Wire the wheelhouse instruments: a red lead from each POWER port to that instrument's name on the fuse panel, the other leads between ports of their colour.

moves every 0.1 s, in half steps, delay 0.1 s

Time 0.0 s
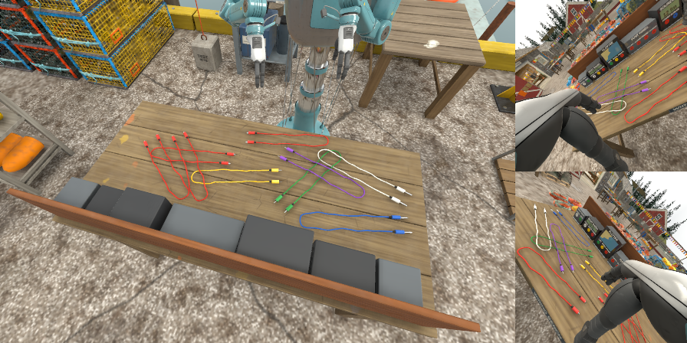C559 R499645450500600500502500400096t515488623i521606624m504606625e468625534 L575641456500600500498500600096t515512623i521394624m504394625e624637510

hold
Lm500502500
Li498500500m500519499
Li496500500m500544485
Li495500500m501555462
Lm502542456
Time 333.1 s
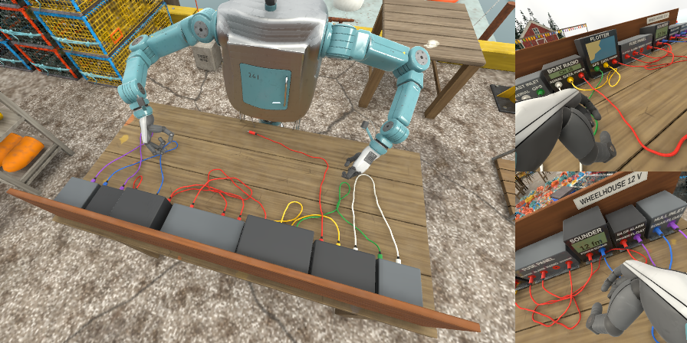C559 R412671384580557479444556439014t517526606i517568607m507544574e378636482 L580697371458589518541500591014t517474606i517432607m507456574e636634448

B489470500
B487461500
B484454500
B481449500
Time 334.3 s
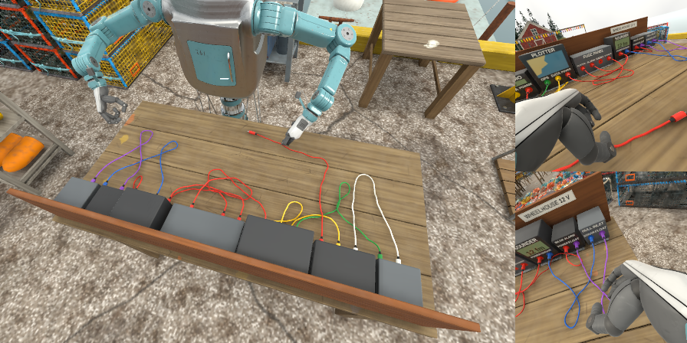C559 R349672428580556479445556438014t517526606i517568607m507544574e317636525 L517696416459589518540500591014t517474606i517432607m507456574e576634491

B485457500
B487464500
B490473500
B493482500
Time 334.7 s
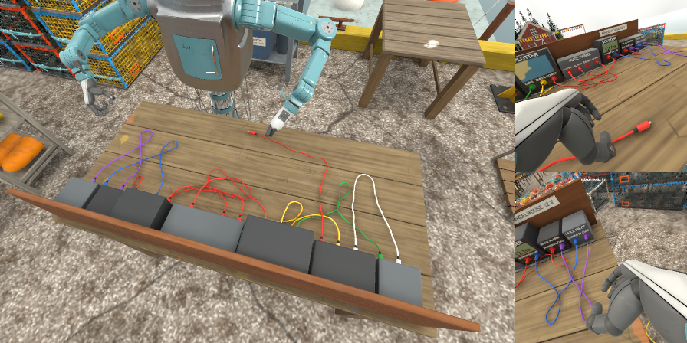C559 R337672437580556479445556438014t517526606i517568607m507544574e303636535 L505696424459589518540500591014t517474606i517432607m507456574e562634501

B497491500
hold
hold
hold
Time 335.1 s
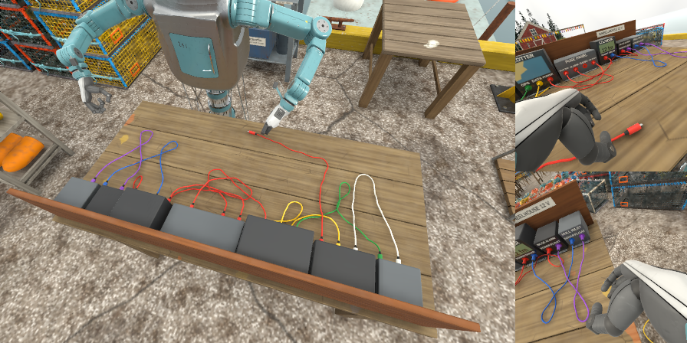C559 R335672438580556479445556439014t517526606i517568607m507544574e301636536 L503697425459589518540500591014t517474606i517432607m507456574e560634502

hold
hold
hold
L498502500
L486514506
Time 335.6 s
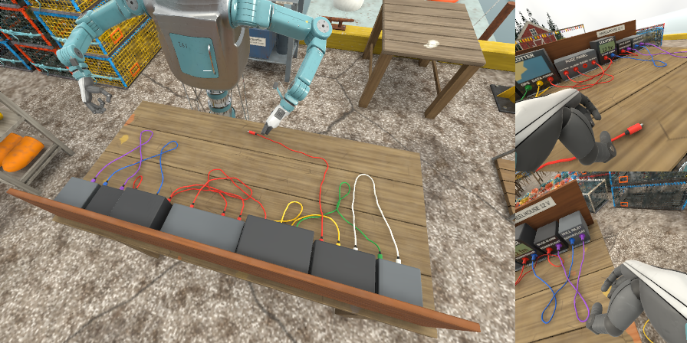C559 R335671438580556479445556439014t517526606i517568607m507544574e301636536 L503697425459589518540500591014t517474606i517432607m507456574e560634502

L472530513
L455548518
L445560522
L451556520
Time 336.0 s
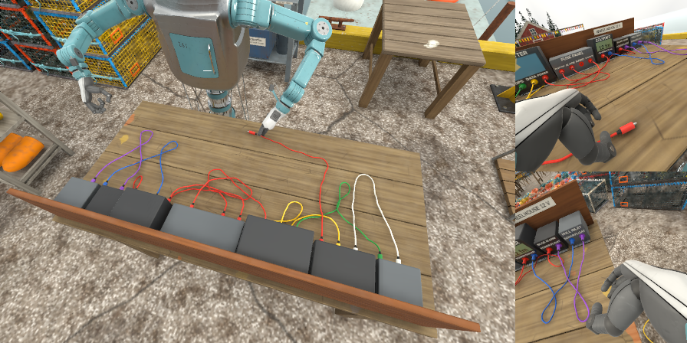C559 R335671438580556479445556439014t517526606i517568607m507544574e301636536 L496704428459589518540500591014t517474606i517432607m507456574e559635498

L465544515
L480530507502500502500
L490516504
L498506502500500500500
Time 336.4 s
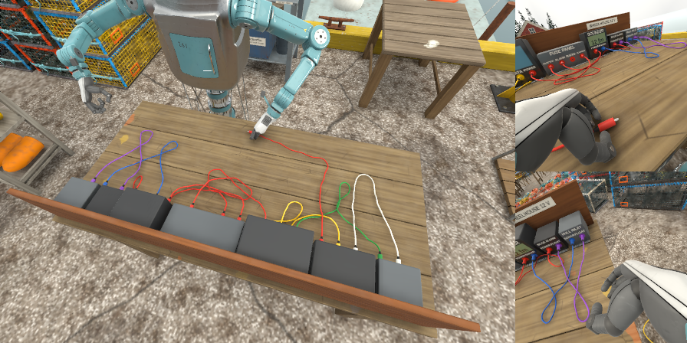C559 R335671438580556479445556438014t517526606i517568607m507544574e301636536 L489713431458589519541500591014t517474606i517432607m507456574e557640497

L500502502
hold
L500502500
hold
Lt500496500i500505500
hold
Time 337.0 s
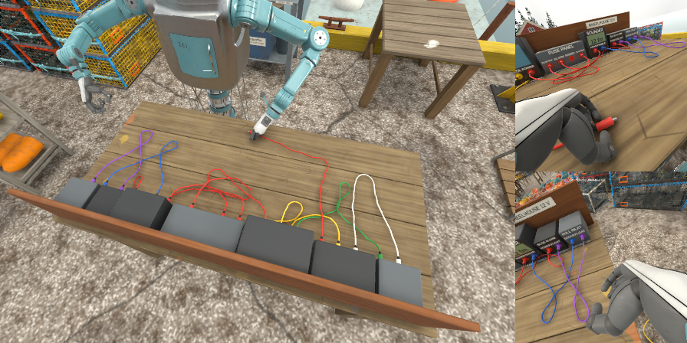C559 R335671438580556479445556438014t517526606i517568607m507544574e301636536 L489713431458589519541500591014t517473606i517433607m507456574e557640497

hold
Lt500497500i501505500
hold
Li501504500
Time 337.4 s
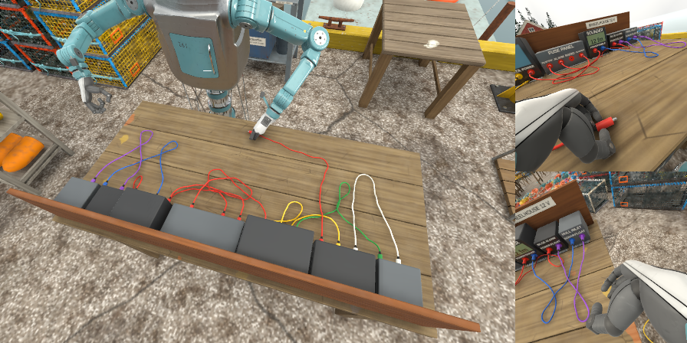C559 R335671438580556479445556438014t517526606i517568607m507544574e301636536 L489713431458589519541500591007t518469606i518439607m507456574e557640497

Lt500498500i500504500
Lt500497501i500504501
Lt500500501i499500500
Lt501492496i502507495m500500499
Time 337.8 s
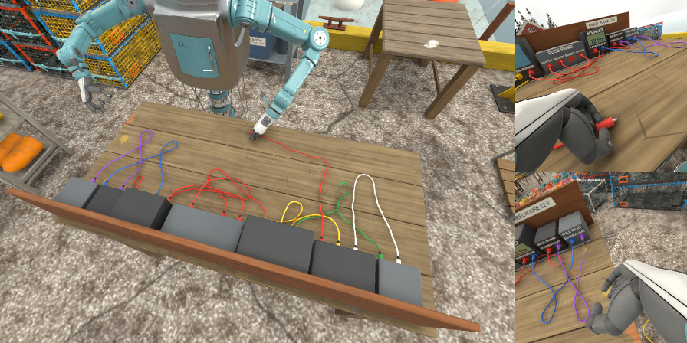C559 R335671438580556479445556438014t517526606i517568607m507544574e301636536 L489713431458589518541500591004t518468607i518442608m507456574e557640497

Lt502483490i504515489m500500497
Lt503477486i505521485
L500496500t502482490i504517489m500500497
L500490500t501485492i503515492m500500497
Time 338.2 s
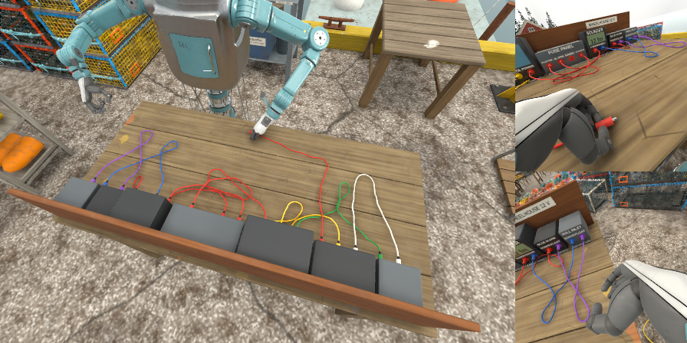C559 R335671438580556479445556439014t517526606i517568607m507544574e301636536 L489713431458589519541500591001t518465605i519443606m507456571e557640497

L500476500t500489495i502511495m500500497
L502454498t501491496i502510495m500500497
L504432498m500500497
L506416498
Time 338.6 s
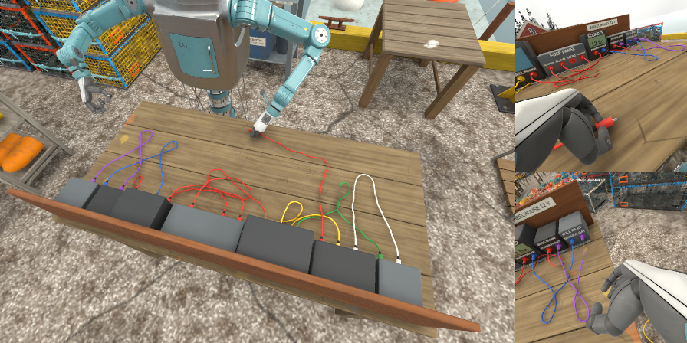C559 R335671438580556479445556438014t517526606i517568607m507544574e301636536 L490704431458589518540500591001t518466606i519443607m507456567e559634498

L504420498t501489494i502512493m500500497
L504438498t501486493i503514492m500500497e497506526
L502462498t502484491i502516490e493518522
L502482498t503482489i502518488m500499498
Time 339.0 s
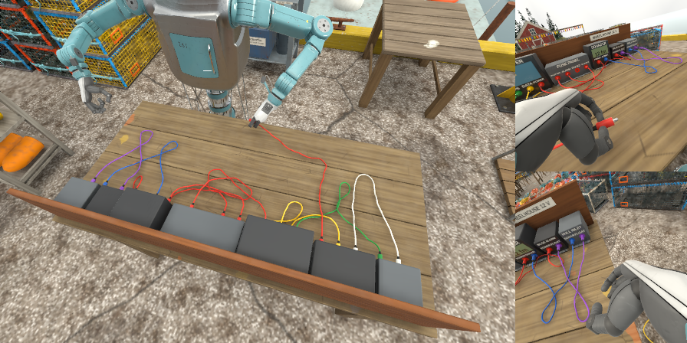C559 R335671438580556479445556438014t517526606i517568607m507544574e301636536 L490690431458589518540500591001t517465606i519443607m507456563e559634503

L500496500t503480487i504519486
Lt502483490i503516489
Lt502487493i503513492m500499498
Lt501491495i502510494m500499499
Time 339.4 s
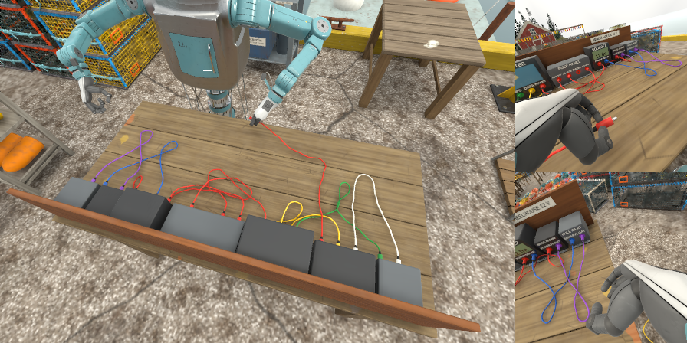C559 R335672438580556479445556439014t517526606i517568607m507544574e301636536 L490690431458589519541500591001t518465606i519443607m507455562e559634503

B507500500
Lt501490495m500500501 B520501500
B536501500
B547500500
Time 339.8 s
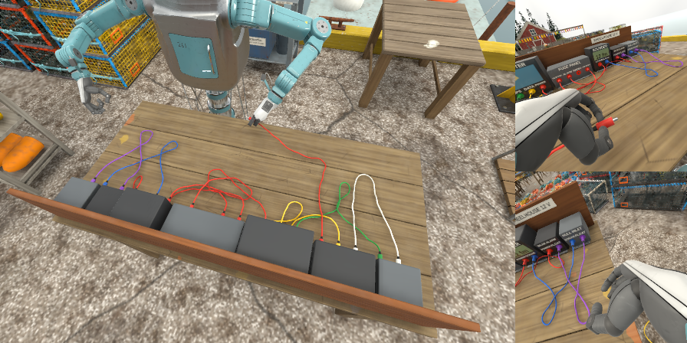C559 R333671430580556479444556438014t517526606i517568607m507544574e299636528 L489690423458589518541500591002t518466606i521443608m507454562e557634495

B552500500
B551500501
B543500501
B530500500
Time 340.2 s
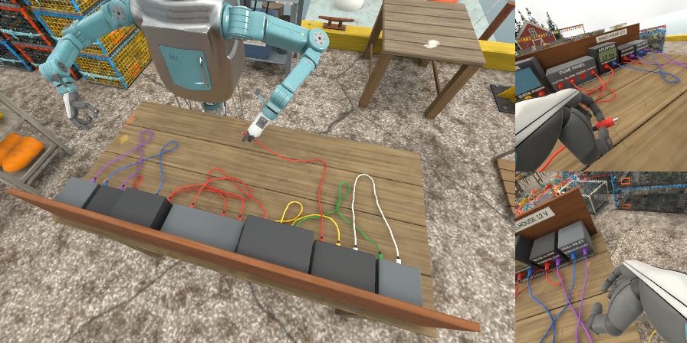C559 R328672408580556480445556439014t517526606i517568607m507544574e293636506 L483690401458589519540500591002t518466606i521443608m507454562e552634474

B515500500
hold
hold
hold
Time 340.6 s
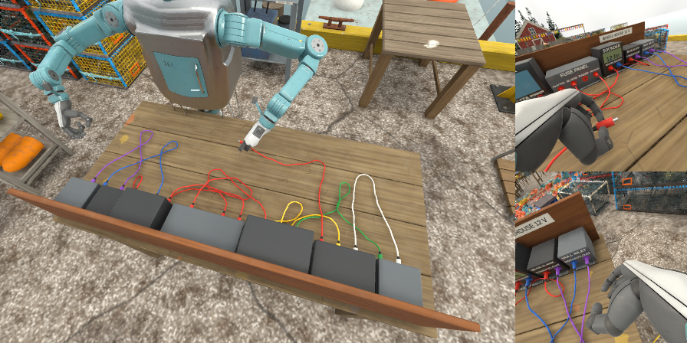C559 R327671405580556480445556438014t517526606i517568607m507544574e292636503 L482690398458589518540500591002t518466606i521443608m507454562e551634470

hold
hold
hold
L491500480500490498500
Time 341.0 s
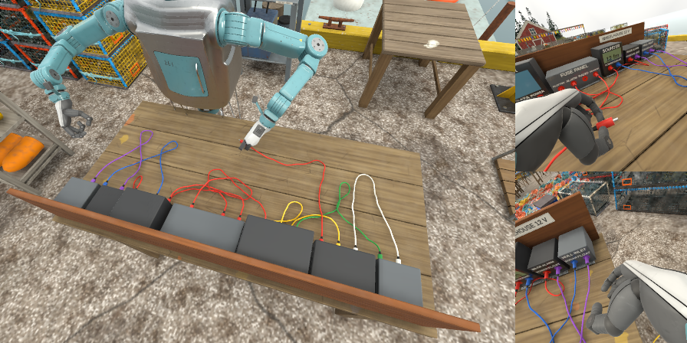C559 R327671405580556480445556438014t517526606i517568607m507544574e292636503 L482690398458589518540500591002t518466606i521443608m507454562e551634470

L481500457502478498500
L474498441502468498500
L470498431502462496500
L468498427502460496500t503487493i500513492m500501501
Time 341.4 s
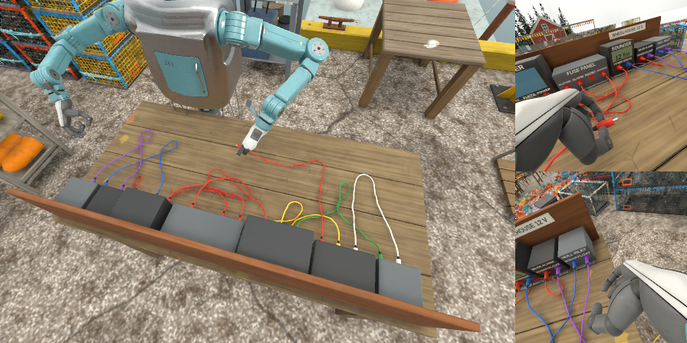C559 R327671405580557480445556438014t517526606i517568607m507544574e292636503 L477690386457590511521498598002t518466606i521443608m507454562e550636459

L469498425502458496500t503485491i500515490e470542431
L467496425502458496500t503483490i501517489e456564436
L466496427502454496500t503479487i504519486e436586442
L462498429504446496500t503477485i504521484
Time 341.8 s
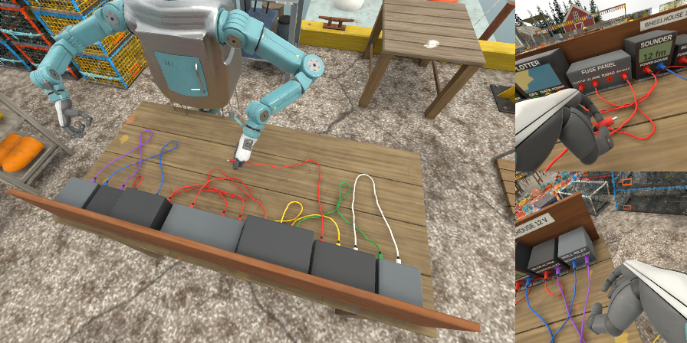C559 R327672405580557480445556438014t517526606i517568607m507544574e292636503 L471690372458591502494495600001t519465606i520443608m507455563e541649446

L460496433506442496500
L460496437506440498500t503478486i505521485
L464498443506438498500
L466502447506438498500
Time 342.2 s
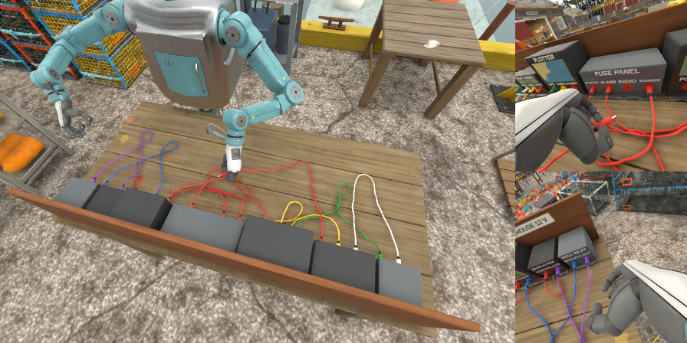C559 R327671405580557480445556438014t517526606i517568607m507544574e292636503 L462689356463592487448491585001t520465605i519443607m507455563e518665432

L466504455506438498500
L469512469508438498500
L474520485508438500500
L478526495508440500500e419506477
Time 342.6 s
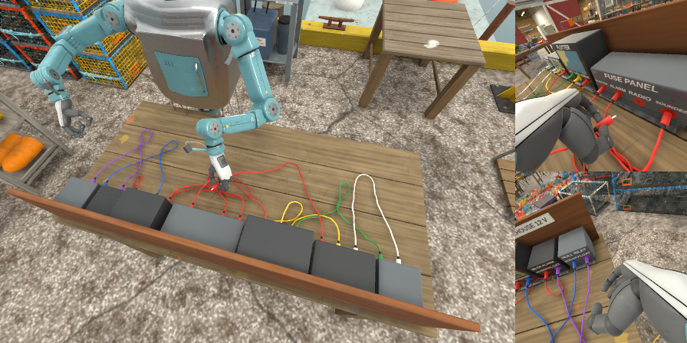C559 R327671405580557480445556438014t517526606i517568607m507544574e292636503 L456692349471593477416487552001t520465605i518443608m507455563e496670422

L480532493506446500500e429502480
L481538481504458502500t501481489i504519487m500500499e437498482
L483542467502472502500t501485492i504516490e447492482
L486536453502486500500t500489494i502512492m500499499e459482477
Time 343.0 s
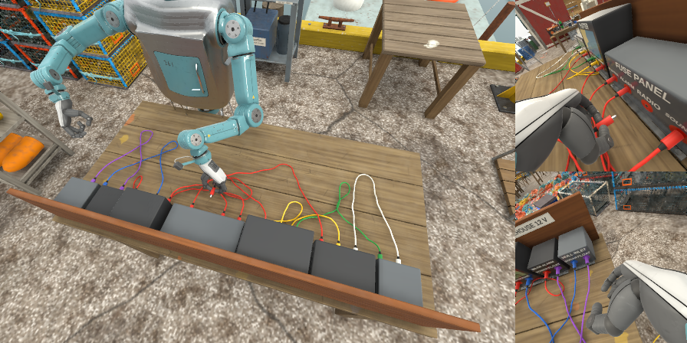C559 R327671405580556480445556438014t517526606i517568607m507544574e292636503 L452699344478594473404484523001t519465605i518443608m507455562e483669418

L490526450500496500500t501488493i503513491
L491514460t501485491i502516489
L495506474t503482489i500518487
L498500488
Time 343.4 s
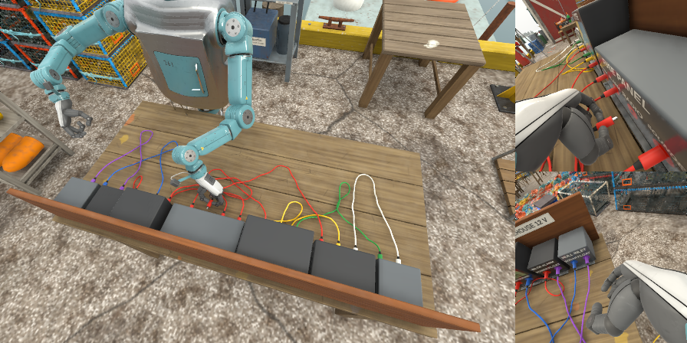C559 R327671405580556480445556438014t517526606i517568607m507544574e292636503 L450703336479594472404484521001t519465605i519443607m507454562e477665414

Lt502486492i503514491
Lt501490495i502510494m500500499
Lt500491496m500501500
hold
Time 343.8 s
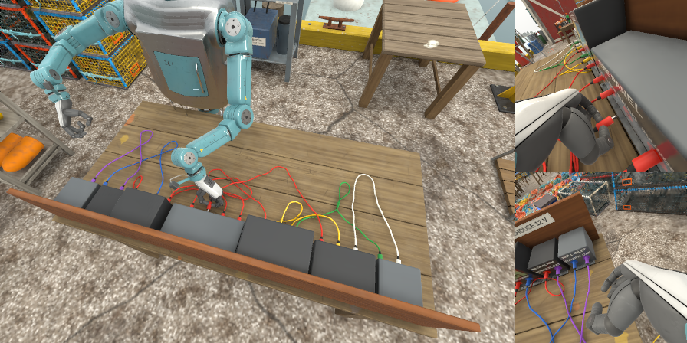C559 R327671405580556480445556438014t517526606i517568607m507544574e292636503 L450703336479594472404484521002t519465605i519443607m507454561e477665414

hold
L498502492504506498500
L494502486510512498500
L493500484510512498500
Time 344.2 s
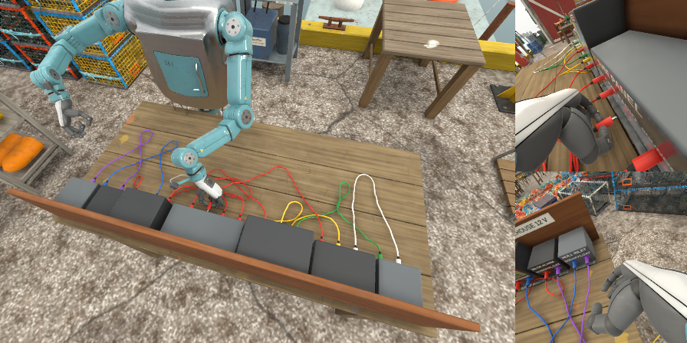C559 R327671405580556480445556438014t517526606i517568607m507544574e292636503 L450703335478594475404484524001t519466606i519443607m507455562e476663412

L494500486
L498500492502504498500
L500500498
L500500500500500500500
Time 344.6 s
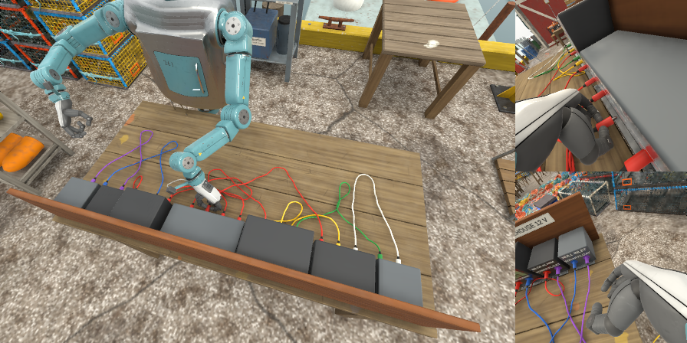C559 R327671405580556480445556438014t517526606i517568607m507544574e292636503 L449704333478596480405485528001t519466606i519443607m507455562e475662411

hold
hold
L500498498
L500496496
L498496490
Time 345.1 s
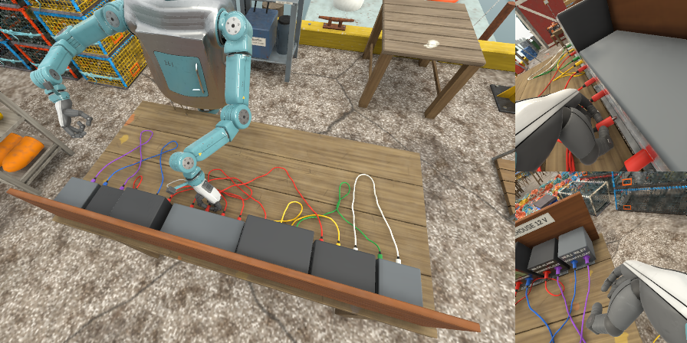C559 R327671405580556480445556438014t517526606i517568607m507544574e292636503 L449703332478595480405484528001t519466606i519443607m507455562e475661410

L496496486
L496498486
L498498490
Lt501489495i502511494m500500501
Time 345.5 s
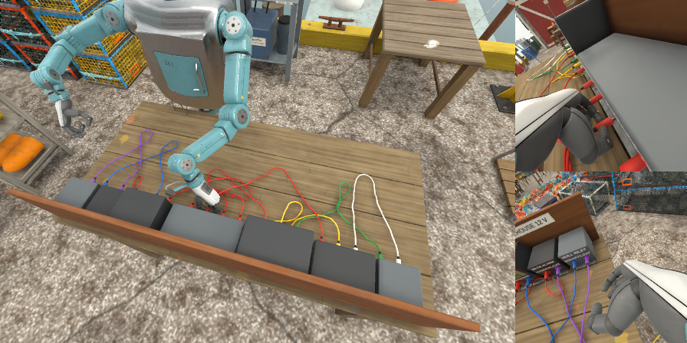C559 R327671405580556480445556438014t517526606i517568607m507544574e292636503 L449703330478596480405484527001t518465606i519443607m507455562e473659409

Lt502487493i503514492
L498500496t502484491i503516490
Lt503482490i504518488
Lt503480488i504519486
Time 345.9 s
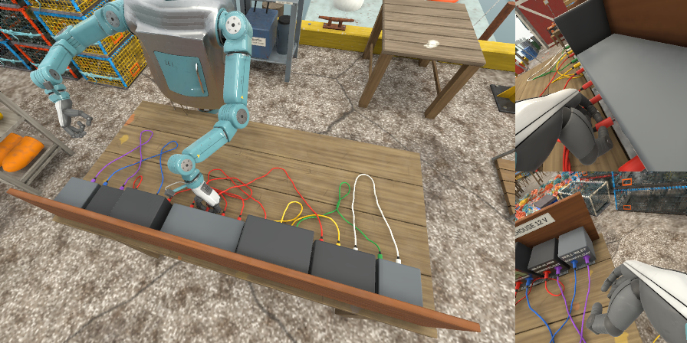C559 R327671405580556480445556438014t517526606i517568607m507544574e292636503 L449703330478596480405484527001t518465606i519443608m507455563e473659409

Lt504478486i505521484
L498500494498500500500
L496500492496500502500
L494500488494500502500
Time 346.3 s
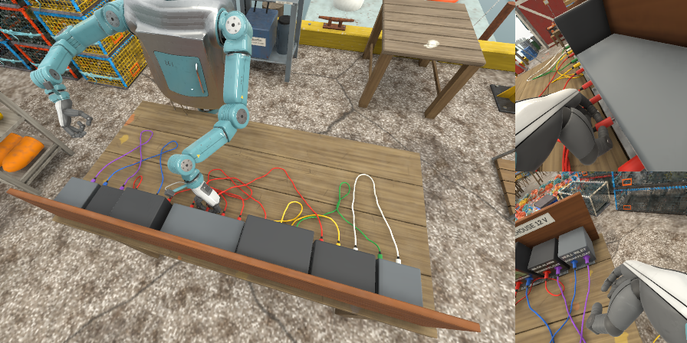C559 R327671405580556480445556438014t517526606i517568607m507544574e292636503 L448703330478595479405484528001t518465605i519443607m507455563e473660409

L493498482490498504500
L491498478488498504500
L491498480490498502500
L491494482492500502500
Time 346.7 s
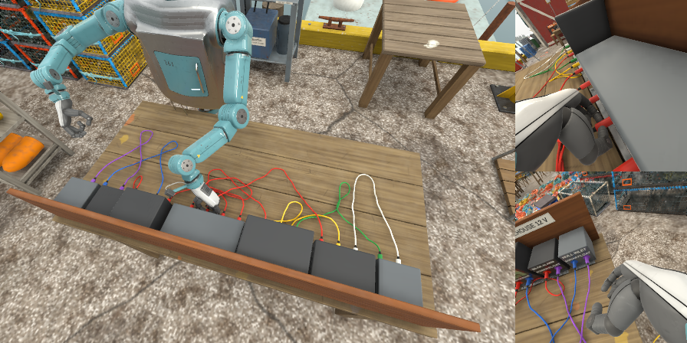C559 R327671405580556480445556438014t517526606i517568607m507544574e292636503 L448703328477594473405484527001t517465605i518443607m507455563e473660410

hold
L493494482
hold
hold
L496496492t503487493i503513492
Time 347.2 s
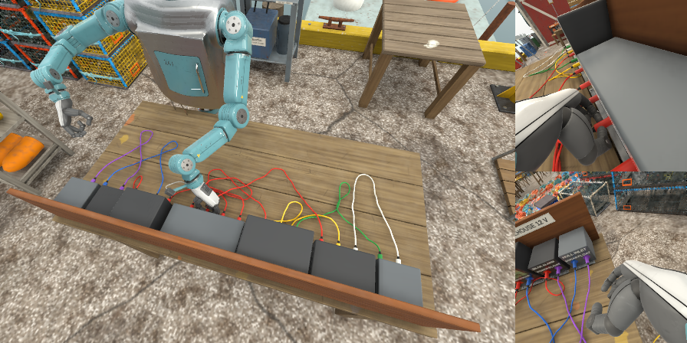C559 R327671405580556480445556438014t517526606i517568607m507544574e292636503 L448703328477593471405485527000t516464605i518443607m507455563e473661410

L500498502t500499500i500502500
L500500502t500501500i500499500
L500500500t500502500i500499500
Lt500502500i500499499
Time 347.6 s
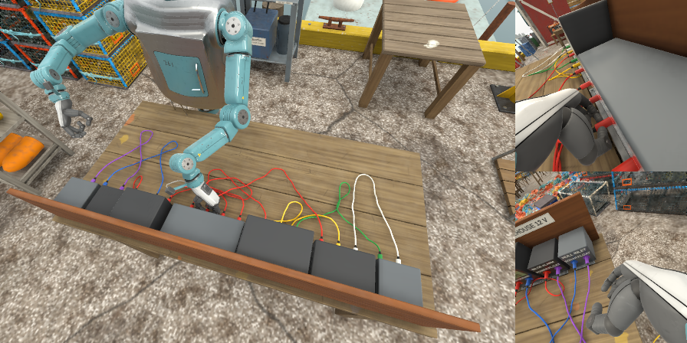C559 R327671405580556480445556438014t517526606i517568607m507544574e292636503 L448703328476593470405485527003t516466606i518441608m507455563e474662411

L500500500t500503500i500499499
L502492506t500508500i499492499m500501504
L504480512t500508501i499490500m500502507
L509464526500502502500t501504501i499493500m500502507
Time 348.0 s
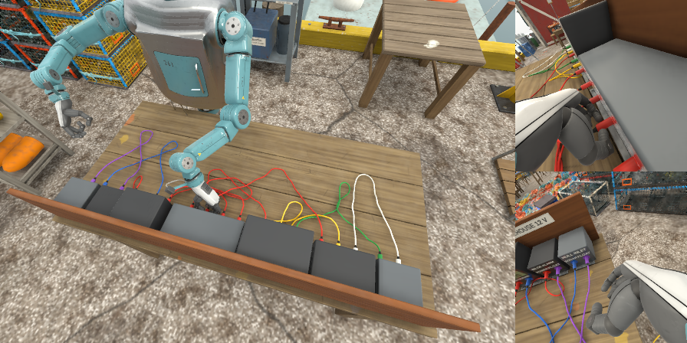C559 R327671405580556480445556438014t517526606i517568607m507544574e292636503 L448700330476593471405484528015t516474606i517432607m507457568e475662411

L513450540498506504500i500498500m500500506e543516517
L520446555496522512500i500501500m499499505
L528448565491538522500
L532454569491550532500
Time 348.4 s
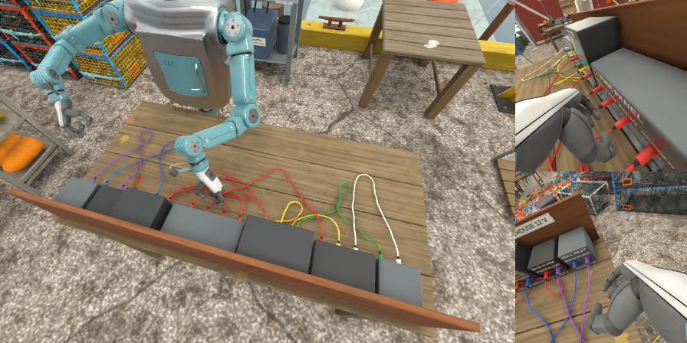C559 R327672405580556480445556438014t517526606i517568607m507544574e292636503 L452689342460587472415476546015t517474607i517432607m506456573e489668418

L532456569493558538500m500500501
L532456569497560540500
L532454569503558540500
L532454569507556538500
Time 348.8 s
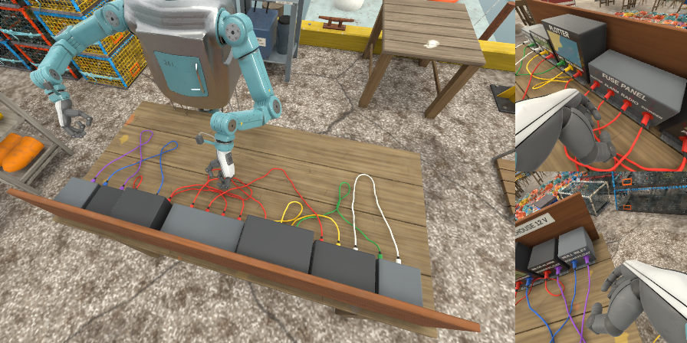C559 R327671405580556480445556438014t517526606i517568607m507544574e292636503 L458679358430571495450457575014t517474607i517432608m506457574e511670433

L530456565511554536500
L524464553511544528500
L517474537511530520500
L507486518508516510500
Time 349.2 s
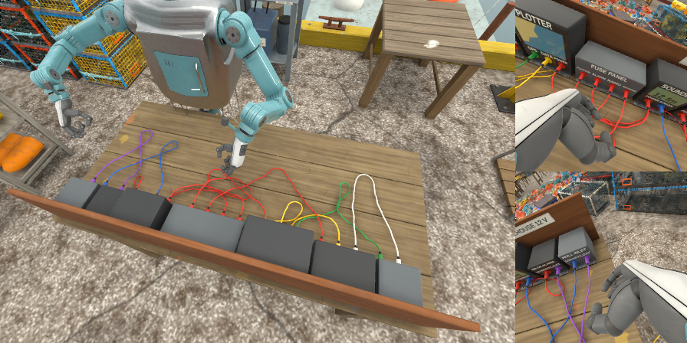C559 R327671405580556480445556438014t517526606i517568607m507544574e292636503 L462672369421557521481445581014t517474607i517432608m506457574e520667438

L504496506502506504500
hold
L500500500
hold
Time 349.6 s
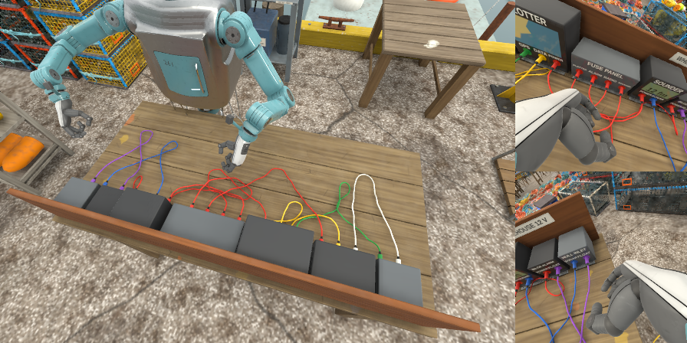C559 R327671405580556480445556438014t517526606i517568607m507544574e292636503 L462672369420556522483445582014t517474607i517432608m506457574e520667438

hold
hold
hold
hold
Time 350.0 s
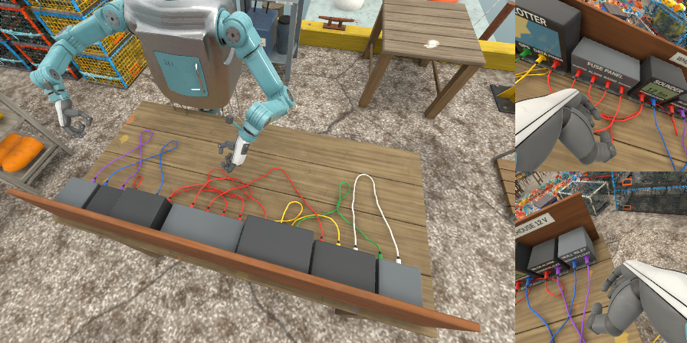C559 R327671405580556480445556438014t517526606i517568607m507544574e292636503 L462672369420556522483445581014t517474607i517432608m506457574e520667438

hold
hold
hold
hold
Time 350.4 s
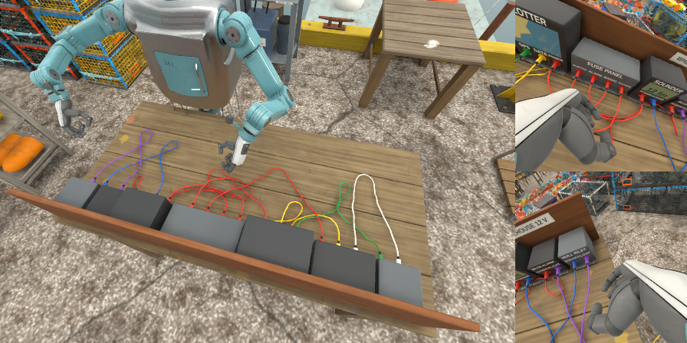C559 R327671405580556480445556438014t517526606i517568607m507544574e292636503 L462672369420556522483445581014t517474607i517432608m506457574e520667438

done
